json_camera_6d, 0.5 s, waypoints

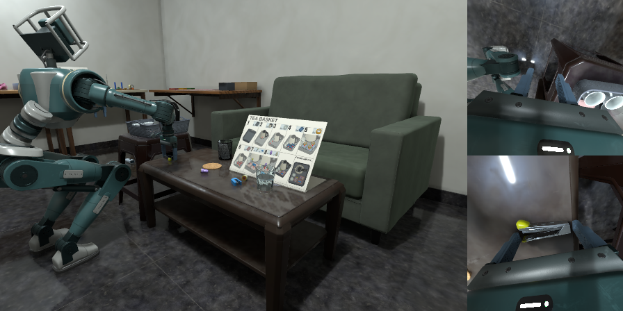R -371 6 1513, 1 96 26, -72 -18 67, 104. L -832 -252 1630, 1 96 26, 66 -20 72, 45. Base. Camera 817, -1 -96 -26
{"right": {"position": [-0.371, 0.006, 1.513], "rotation": [-0.695, 0.194, -0.692, -0.719, -0.178, 0.672], "gripper": 0.104}, "left": {"position": [-0.832, -0.252, 1.630], "rotation": [-0.747, -0.171, 0.642, 0.664, -0.200, 0.720], "gripper": 0.045}, "base": [0.000, 0.000, 0.000]}

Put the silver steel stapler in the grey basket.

{"right": {"position": [-0.370, 0.006, 1.513], "rotation": [-0.696, 0.194, -0.692, -0.718, -0.178, 0.672], "gripper": 0.102}, "left": {"position": [-0.832, -0.252, 1.630], "rotation": [-0.748, -0.171, 0.642, 0.664, -0.200, 0.720], "gripper": 0.045}, "base": [0.000, 0.000, 0.000]}
